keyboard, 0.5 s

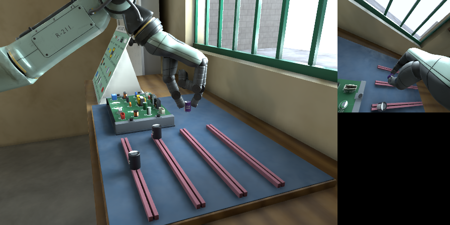R 40 180 560, 7 100 0, 100 -7 -5, 2, tips 20 41 148, 22 72 150, 8 53 78, -13 50 70. Base. Camera 291, -1 35 94, 100 2 0

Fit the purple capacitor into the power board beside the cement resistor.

> a56 w43 q41 x2
